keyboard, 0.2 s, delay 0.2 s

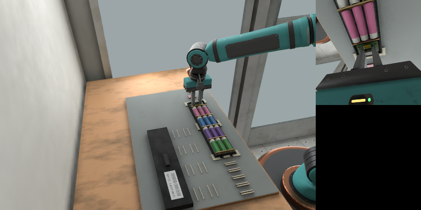R 139 615 869, 0 100 0, -98 0 -19, 21. Camera 648, -3 58 81, 100 6 0

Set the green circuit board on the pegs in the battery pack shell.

> r5 x21
